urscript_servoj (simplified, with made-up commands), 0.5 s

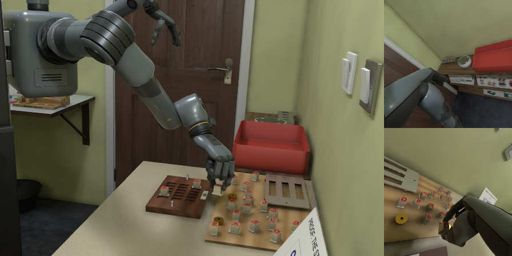R joints -20 99 -22 124 36 -78 127, 368 -541 85, -10 -11 -99, 20 -98 9, 5, tips 16 31 123, 25 61 125, 6 45 64, -13 42 57. L joints 66 60 -37 116 62 -98 60, 588 148 414, 0 0 -100, -100 0 0, 96, tips 17 13 122, 29 -106 123, 6 -107 125, -18 -107 121. Torso joints 671. Camera -250 -1318 506, 54 80 -26, 83 -55 5
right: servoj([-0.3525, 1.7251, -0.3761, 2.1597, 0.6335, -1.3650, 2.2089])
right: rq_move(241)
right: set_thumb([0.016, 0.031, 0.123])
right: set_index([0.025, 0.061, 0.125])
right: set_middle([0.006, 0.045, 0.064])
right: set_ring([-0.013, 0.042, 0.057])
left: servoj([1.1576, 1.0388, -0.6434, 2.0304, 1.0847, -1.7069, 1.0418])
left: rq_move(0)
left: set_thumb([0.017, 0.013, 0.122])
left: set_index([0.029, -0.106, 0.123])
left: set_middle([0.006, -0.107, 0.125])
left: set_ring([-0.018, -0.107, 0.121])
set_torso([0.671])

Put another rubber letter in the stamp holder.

right: servoj([-0.3111, 1.6403, -0.4640, 2.3671, 0.4154, -1.3625, 2.2141])
right: rq_move(255)
right: set_thumb([0.020, 0.046, 0.119])
right: set_index([0.024, 0.047, 0.120])
right: set_ring([-0.013, 0.041, 0.058])
left: servoj([1.1592, 1.0377, -0.6437, 2.0294, 1.0849, -1.7077, 1.0421])
